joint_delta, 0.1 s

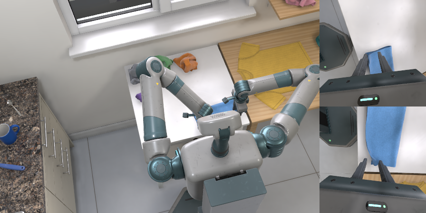R joints 85 54 -99 140 -106 84 0, 420 -242 818, 7 -1 -100, 100 -7 7, 45. L joints 112 -4 -125 132 67 -61 46, 413 -28 821, 30 -1 -95, 95 -7 30, 40. Torso joints 636. Base. Camera -485 254 2536, 52 -5 -85, -22 -97 -8

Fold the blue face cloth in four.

R517499513493544508488500 L520521516494559527447500 B500500500
